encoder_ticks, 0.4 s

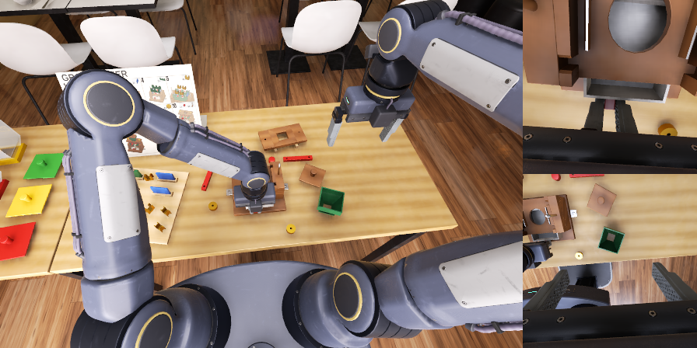R joints 7 0 15 102 -20 81 12, 366 -256 332, 0 0 -100, 0 -100 0, 110. L joints -16 56 23 111 -58 44 -96, 352 -24 40, 0 0 -100, 0 -100 0, 13. Torso joints 493. Base. Camera 42 -9 733, 53 -6 -84, -11 -99 0
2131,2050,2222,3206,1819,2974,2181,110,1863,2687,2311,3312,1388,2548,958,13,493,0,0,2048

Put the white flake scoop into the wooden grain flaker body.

2131,2050,2222,3206,1819,2975,2181,110,1877,2698,2308,3279,1388,2555,929,0,493,0,0,2048
